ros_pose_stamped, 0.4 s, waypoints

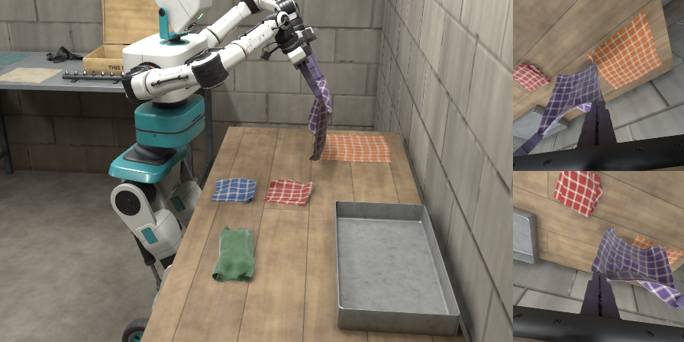R 573 -41 304, 47 19 -86, -37 93 0, 2. L 535 163 303, 51 -17 -84, 31 95 0, 2. Base. Camera 914 -1910 876, -25 88 -41, 96 28 0
right_pose: {position: {x: 0.5727, y: -0.0408, z: 0.3042}, orientation: {x: -0.184, y: 0.947, z: 0.050, w: 0.257}}
right_gripper: {position: 0.0021}
left_pose: {position: {x: 0.5353, y: 0.1632, z: 0.3035}, orientation: {x: 0.150, y: 0.948, z: -0.046, w: 0.277}}
left_gripper: {position: 0.0021}
base: {forward: 0.0000, left: 0.0000, turn_left: 0.000}

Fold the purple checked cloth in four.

right_pose: {position: {x: 0.5680, y: -0.0365, z: 0.3062}, orientation: {x: -0.185, y: 0.947, z: 0.051, w: 0.256}}
right_gripper: {position: 0.0051}
left_pose: {position: {x: 0.5303, y: 0.1670, z: 0.3051}, orientation: {x: 0.146, y: 0.950, z: -0.044, w: 0.272}}
left_gripper: {position: 0.0000}
base: {forward: 0.0000, left: 0.0001, turn_left: 0.000}
